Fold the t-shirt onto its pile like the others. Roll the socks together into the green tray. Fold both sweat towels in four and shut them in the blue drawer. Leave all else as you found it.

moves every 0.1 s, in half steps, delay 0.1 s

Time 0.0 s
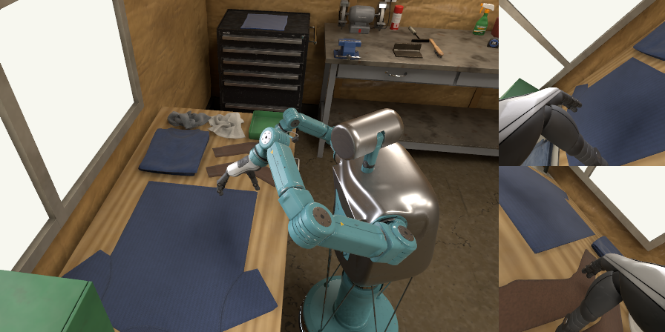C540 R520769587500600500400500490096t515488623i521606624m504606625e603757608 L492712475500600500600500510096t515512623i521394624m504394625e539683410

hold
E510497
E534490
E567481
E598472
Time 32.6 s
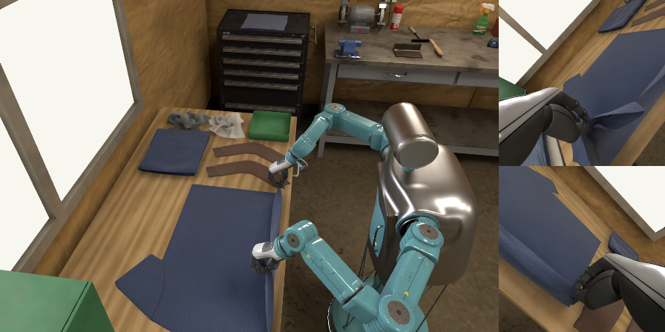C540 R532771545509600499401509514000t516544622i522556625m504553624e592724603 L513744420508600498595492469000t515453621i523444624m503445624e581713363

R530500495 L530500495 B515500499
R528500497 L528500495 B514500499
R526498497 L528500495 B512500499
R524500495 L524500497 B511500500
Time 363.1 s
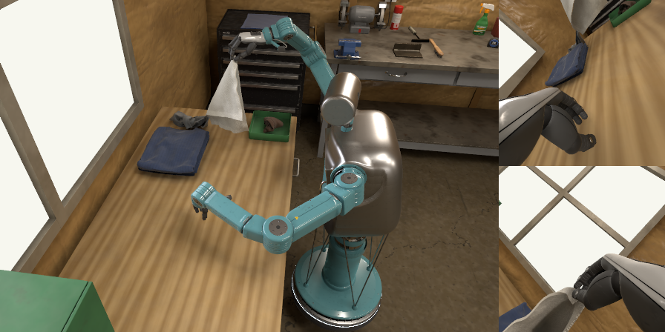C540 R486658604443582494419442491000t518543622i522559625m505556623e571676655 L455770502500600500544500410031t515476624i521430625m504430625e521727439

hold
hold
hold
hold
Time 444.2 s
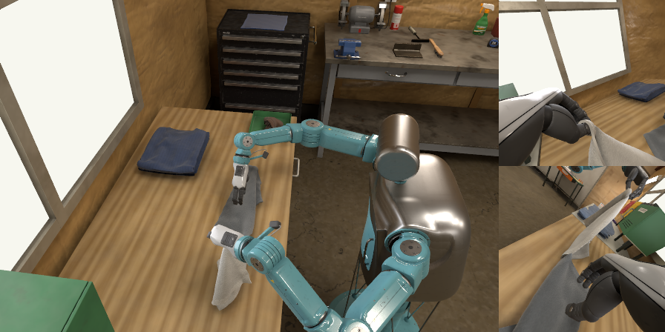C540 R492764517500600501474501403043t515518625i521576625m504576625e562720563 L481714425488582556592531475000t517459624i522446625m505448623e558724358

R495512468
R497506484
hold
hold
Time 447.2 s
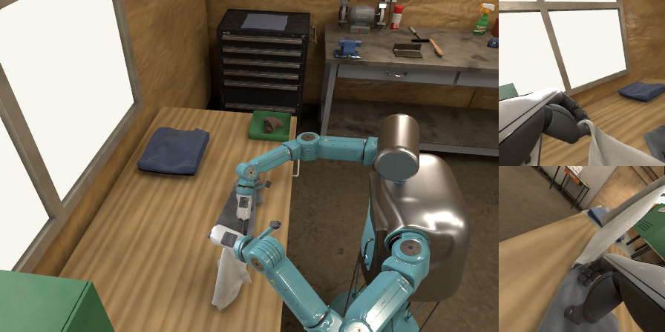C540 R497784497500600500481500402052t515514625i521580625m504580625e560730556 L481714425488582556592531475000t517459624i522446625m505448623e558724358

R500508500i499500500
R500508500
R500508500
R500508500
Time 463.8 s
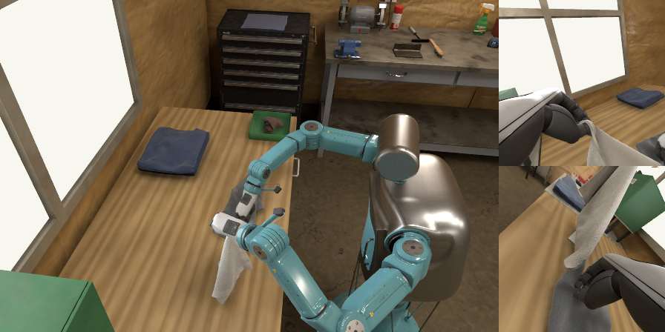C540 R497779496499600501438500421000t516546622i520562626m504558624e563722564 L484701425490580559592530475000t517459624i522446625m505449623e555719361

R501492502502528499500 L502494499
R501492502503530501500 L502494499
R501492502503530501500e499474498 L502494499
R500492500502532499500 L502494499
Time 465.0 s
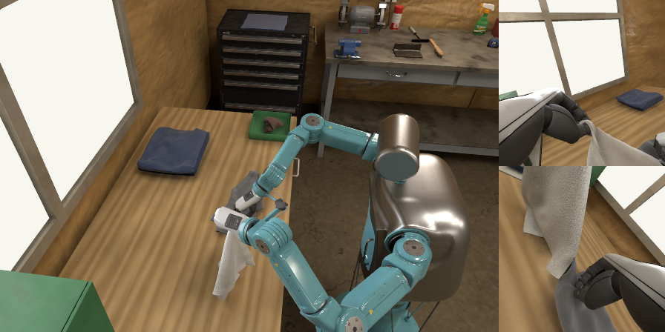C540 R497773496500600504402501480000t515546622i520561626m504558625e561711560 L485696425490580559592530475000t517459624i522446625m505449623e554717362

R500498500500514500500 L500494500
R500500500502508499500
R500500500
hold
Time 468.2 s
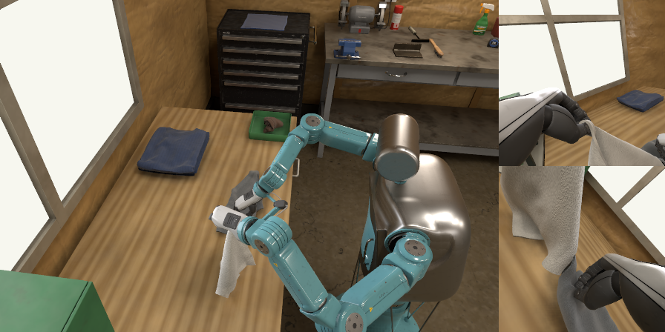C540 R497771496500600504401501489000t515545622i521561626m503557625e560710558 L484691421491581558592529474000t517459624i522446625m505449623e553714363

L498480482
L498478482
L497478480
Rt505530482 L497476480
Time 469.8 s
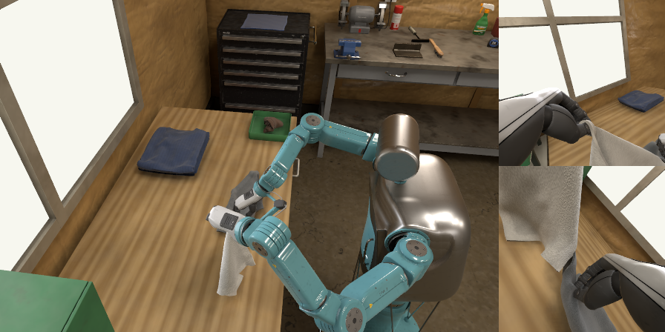C540 R496769494499600502401499488000t515545622i521561626m503558625e560709558 L483686416492581558592528474000t517459624i522446625m505448623e552710364

L500470475
L500470475
L499474479
Ri498471487 L499482484
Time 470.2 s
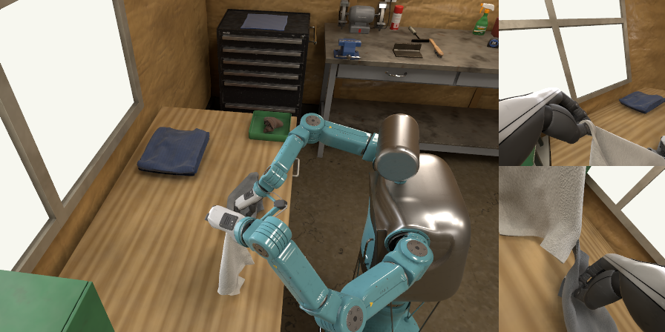C540 R497770495500600503401500489000t515546621i521560626m504550622e560710558 L483683413491581558592529474000t517459624i522446625m505448623e552708365

hold
hold
Rt504530483
Rm501497499
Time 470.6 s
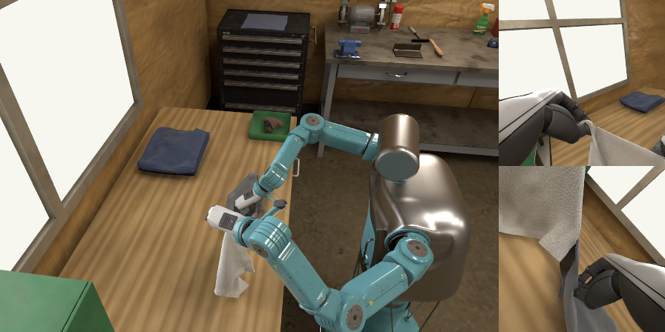C540 R497770495500600503401500489000t516546622i523560626m504548621e560709558 L483682413491581558592529474000t517459624i522446625m505448623e552707365

hold
Rt504529482
Rm500496498 L500484487
L499480484
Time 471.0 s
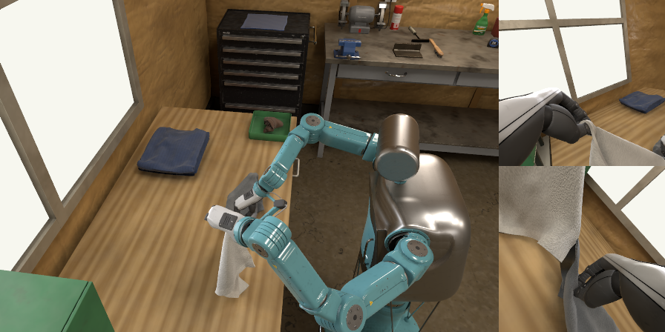C540 R497770495500600503401500489000t516547622i523561626m505548621e560709558 L483682413491581558592529474000t517459624i522446625m505448623e552707365

L500478481
L499476479
Rt504529482 L499474477
L499472477
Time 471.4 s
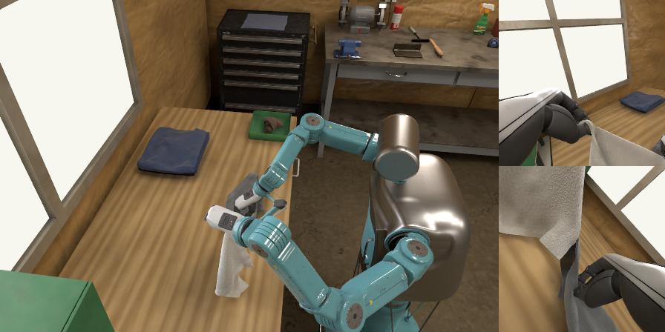C540 R496770495500600503401500489000t516547622i523561626m504547621e560709558 L483681412491581558592529474000t517459624i522446625m505448623e552706366

L501474477
hold
L500478481
hold
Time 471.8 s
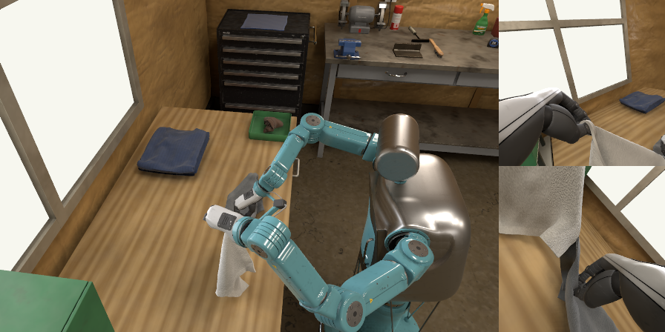C540 R496769494499600502401499488000t517547622i523561626m504547621e560709558 L483680411492581558592528473000t517459624i522446625m505448623e552705366

hold
hold
hold
hold
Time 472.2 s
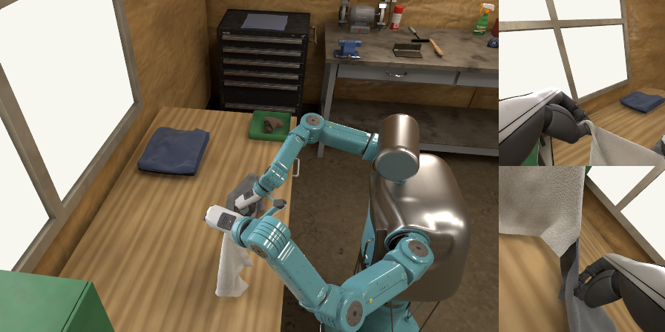C540 R496769494499600502401499488000t517548622i523561626m504547621e560709558 L482680410492581558592528473000t517459624i522446625m505448623e552705366

L502476480
L501472477
L500470475
L499470473
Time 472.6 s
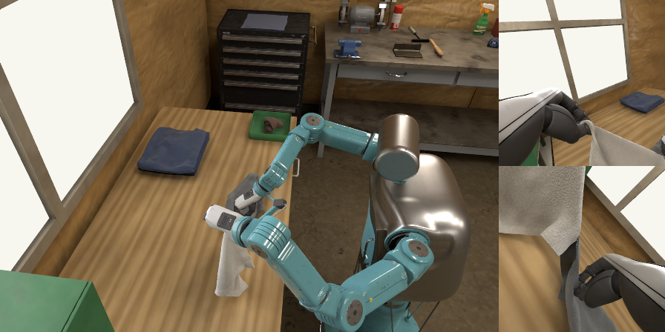C540 R496769494499600502401499488000t517548621i524562626m504546621e560709558 L482679410492581558592528473000t517459624i522446625m505448623e552704367

Rt503528483 L499470473
Ri495467485 L499470473
Rt501522487
hold
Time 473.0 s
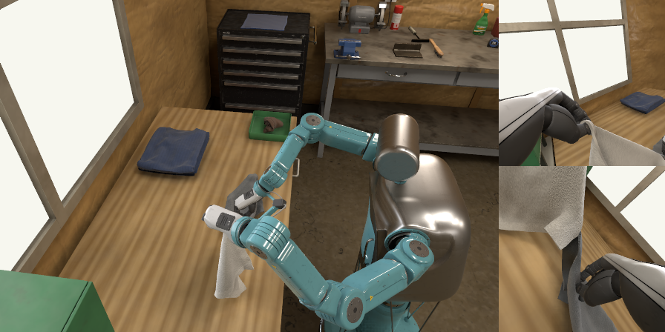C540 R496769494499600502401499488000t520555618i525567628m505544619e560709558 L482678408492581558592528473000t517459624i522446625m505448623e552703367

hold
hold
hold
hold
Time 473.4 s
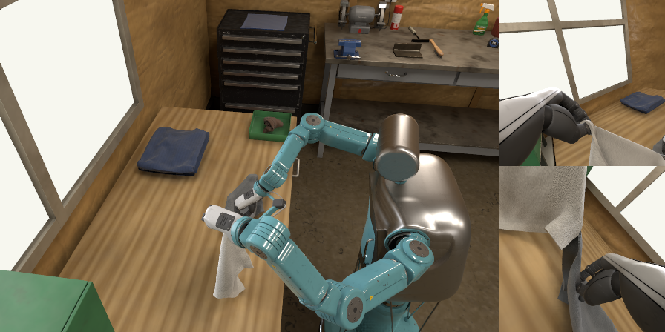C540 R496769494498600502401499488000t520556618i525568628m505544619e560709558 L482678408492581558592528473000t517459624i522446625m505448623e552702367

hold
hold
hold
hold
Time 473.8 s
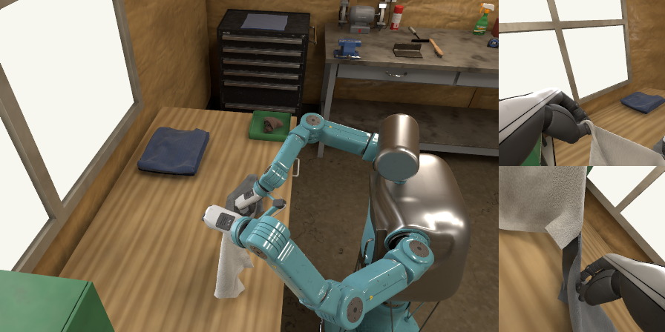C540 R496769494498600502401499488000t520556618i525568628m505544619e560709558 L482678408492581558592528473000t517459624i522446625m505448623e552702367

hold
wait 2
L503480484
L502482487
L504488492
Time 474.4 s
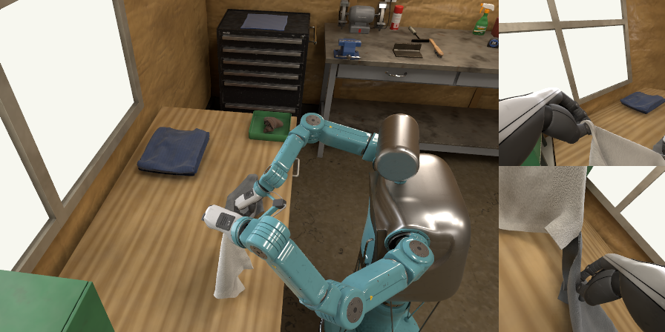C540 R496769494498600502401499488000t520556618i525568628m505544619e560709558 L482678408492581558592528473000t517459624i522446625m505448623e552703367

L504496499
L505502503e508508487
L504506505e508508487
L503508509
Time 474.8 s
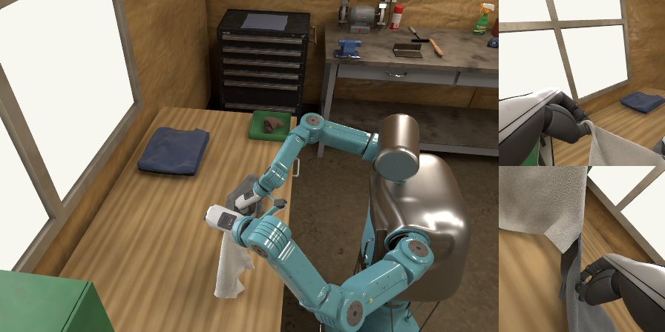C540 R496770494499600503401499488000t519555618i524568628m505544619e560709558 L483680411491581558592529474000t517459624i522446625m505448623e552705366

L504510513
L504514513
L503516516
L504518518
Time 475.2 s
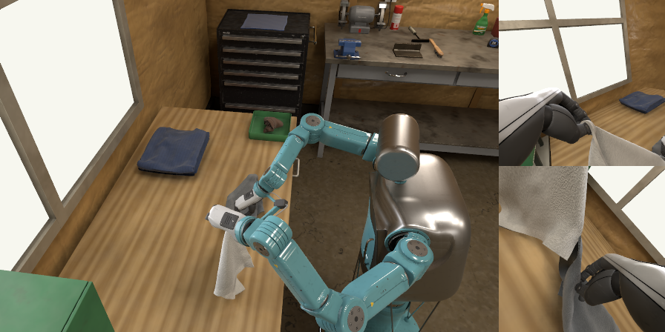C540 R497771496500600503401500489000t519555618i524568628m505544619e560710558 L483684415490581558592529474000t517459624i522446625m505448623e553709364

L505520520
L503522520
L503522520
L503520520
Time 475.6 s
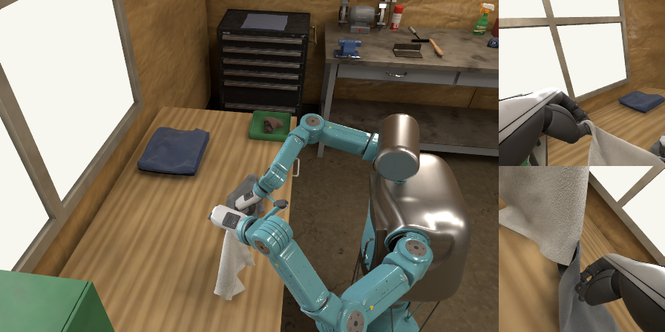C540 R497772496501600504401501489000t519555618i523568628m505544619e560710558 L484688419490581558592530475000t517459624i522446625m505448623e553712363

L504520518
L502514512
L501508508
L499504504
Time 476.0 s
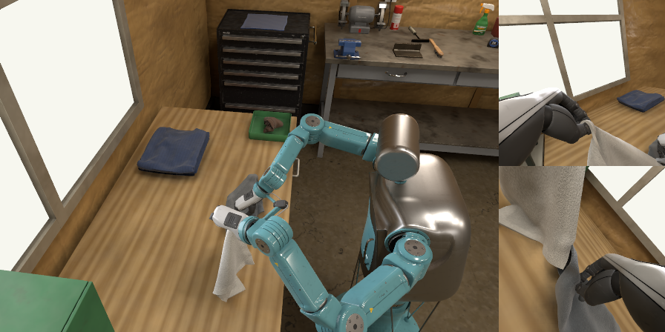C540 R497772496501600504401501490000t518555618i523568628m505544619e560710558 L485692422490581558592530475000t517459624i522446625m505448623e554715362

L501502502
hold
hold
hold
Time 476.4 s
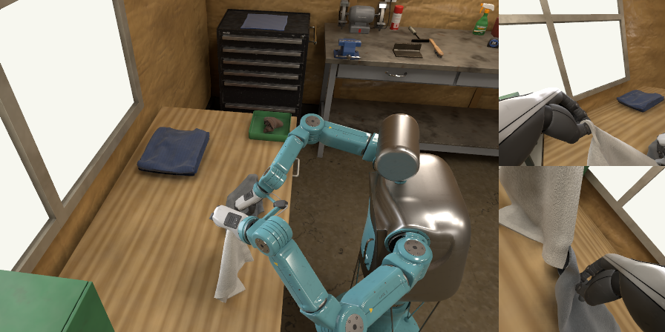C540 R497772496501600504401501490000t518555618i523568628m505544619e560710558 L485693423490580558592530475000t517459624i522446625m505448623e554715362

hold
hold
hold
hold
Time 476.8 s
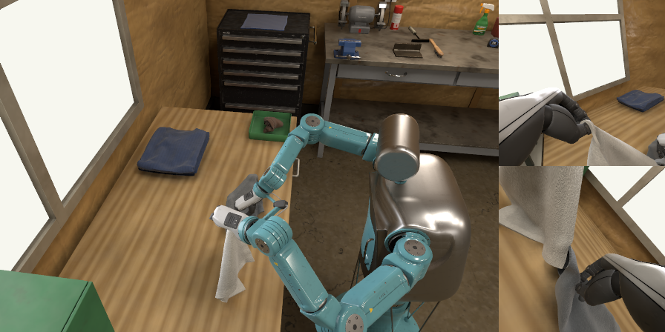C540 R497772496501600504401501490000t518555618i523568628m505544619e560710558 L485693423490580558592530475000t517459624i522446625m505448623e554715362

hold
hold
hold
hold
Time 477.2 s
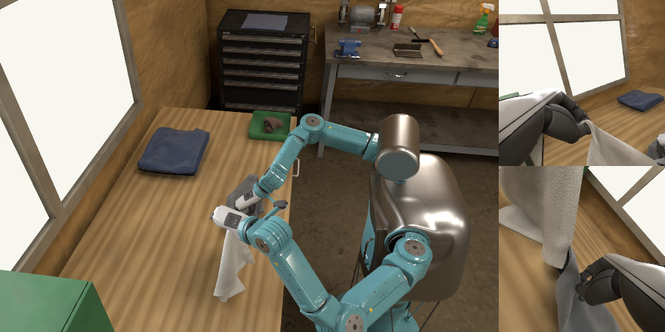C540 R497772496501600504401501490000t518555618i523568628m505544619e560710558 L485693423490580558592530475000t517459624i522446625m505448623e554715362

hold
hold
hold
hold
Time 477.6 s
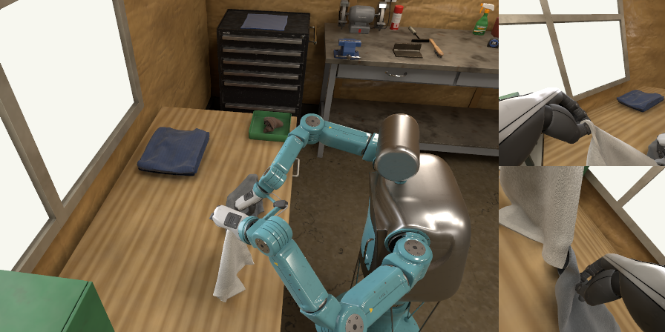C540 R497772496501600504401501490000t518555618i523568628m505544619e560710558 L485693423490580558592530475000t517459624i522446625m505448623e554715362

hold
hold
hold
hold
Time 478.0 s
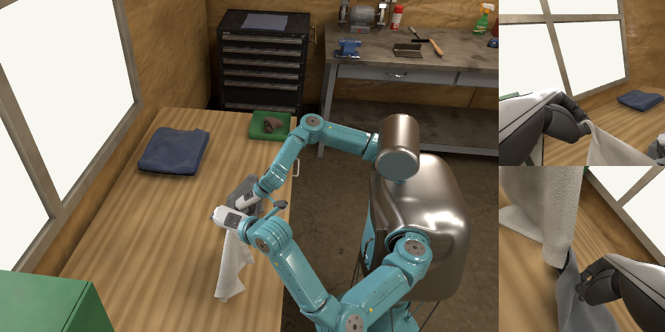C540 R497772496501600504401501490000t518555618i523568628m505544619e560710558 L485693423490580558592530475000t517459624i522446625m505448623e554715362

hold
hold
hold
hold
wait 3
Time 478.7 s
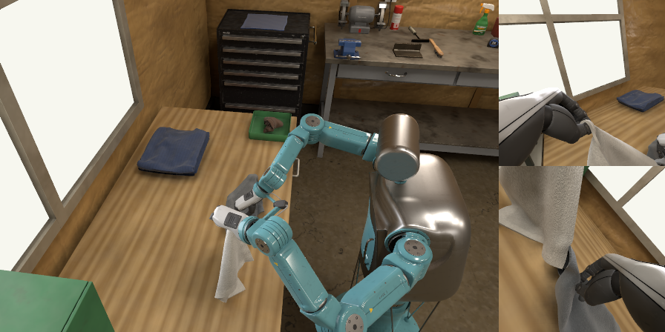C540 R497772496501600504401501490000t518555618i523568628m505544619e560710558 L485693423490580558592530475000t517459624i522446625m505448623e554715362

hold
hold
hold
hold
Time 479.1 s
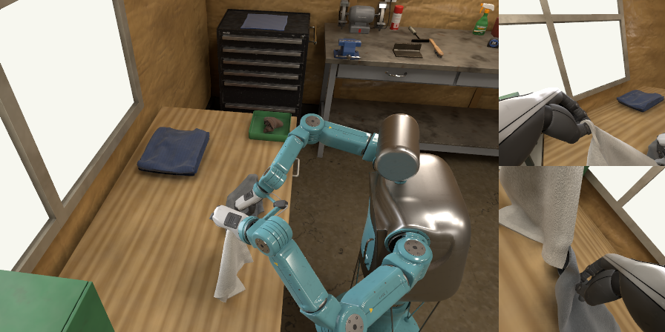C540 R497772496501600504401501490000t518555618i523568628m505544619e560710558 L485693423490580558592530475000t517459624i522446625m505448623e554715362

hold
hold
hold
hold
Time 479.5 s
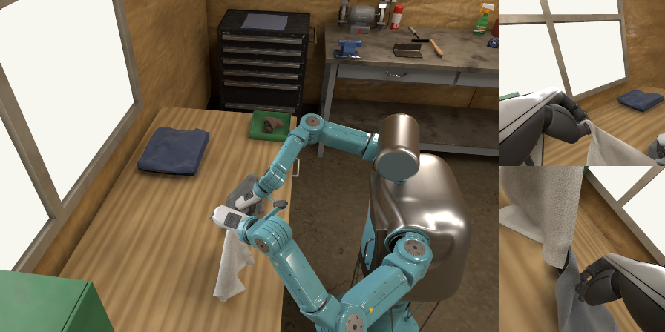C540 R497772496501600504401501490000t518555618i523568628m505544619e560710558 L485693423490580558592530475000t517459624i522446625m505448623e554715362

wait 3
R500502500t501518489i496464485m500501501
Rt499505497i497473491m500506503
R500504500t497487504i498486496m500513505
Rt497477506i498494497m500513504
Rt497478506i498492497m499510503
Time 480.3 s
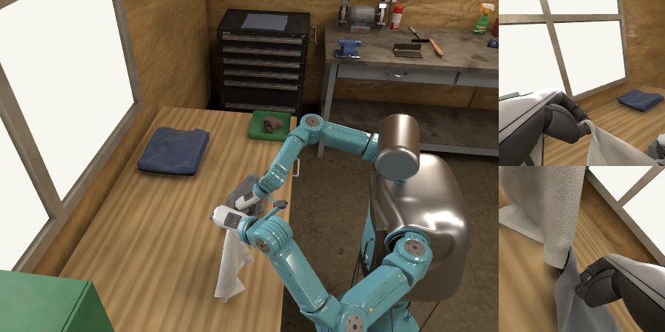C540 R497773496501600504401501490000t517550620i523564627m505552623e560710558 L485693423490580558592530475000t517459624i522446625m505448623e554715362

R501502502t499477504i499502499m499510502
Rt500490501i500504500
Rt500497500
Ri500503500
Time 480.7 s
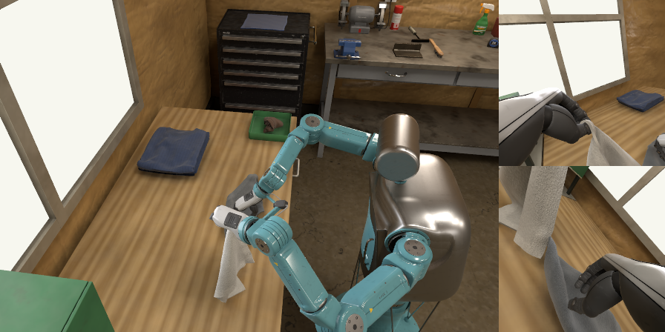C540 R497773497501600504401501490022t515526625i521563625m504564626e560710558 L485693423490581558592530475000t517459624i522446625m505448623e554715362

hold
Rt500498500i500504501m500504500
hold
Ri500502500
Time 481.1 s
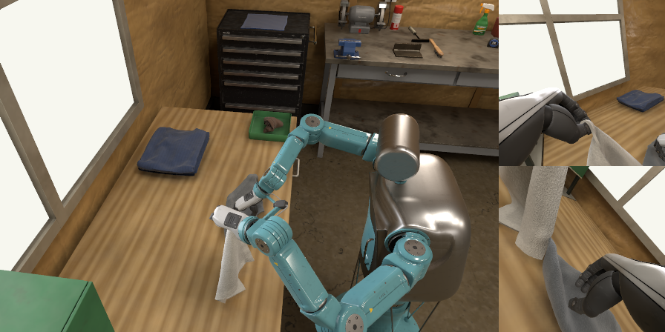C540 R497773497501600504401501490025t515527625i521567626m504567626e560711558 L485693423490580558592530475000t517459624i522446625m505448623e554715362

hold
hold
hold
Rt500497500i500504500m500503500
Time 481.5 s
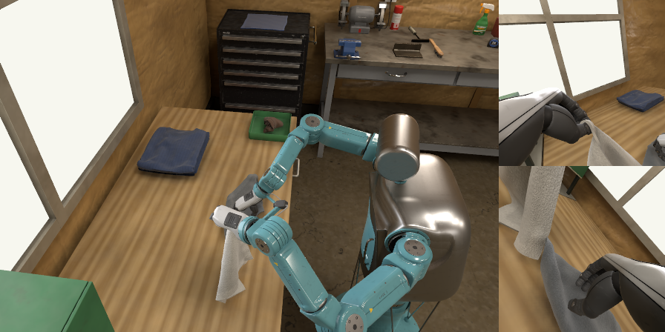C540 R497773497501600504401501490027t515526625i521568625m504568626e560711558 L485693423490580558592530475000t517459624i522446625m505448623e554715362

R501500502
Ri500503500
hold
R499498503t501496500i500503500m501503500
